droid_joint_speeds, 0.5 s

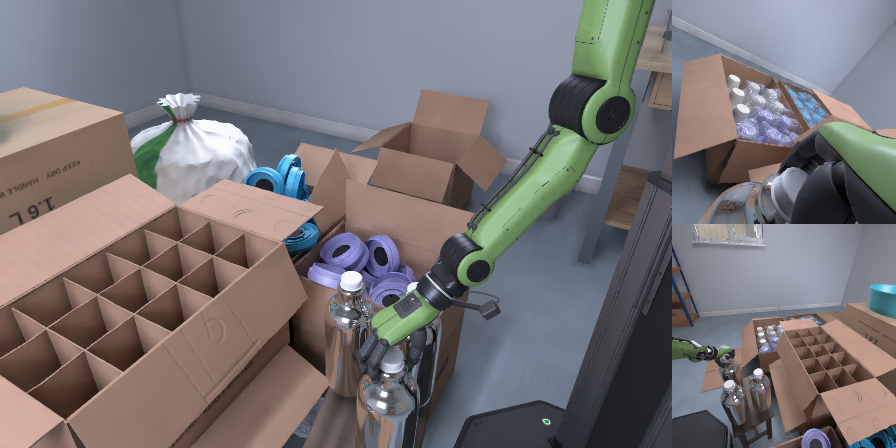R joints -1 -7 46 0 -10, 398 -71 686, 14 1 -99, 98 12 14, 48, tips 15 13 124, 24 76 125, 6 76 125, -10 40 59. Torso joints 879. Camera 633 483 1339, -21 -82 -53, -97 25 0

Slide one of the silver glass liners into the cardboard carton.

[-0.18, 0.01, 0.57, -0.39, 0.01, 0.65, 0.000, 0.000, 0.000, 0.000, 0.000, 0.000, 0.000, 0.000, 0.000, 0.000, 0.002, -0.003, 0.000]
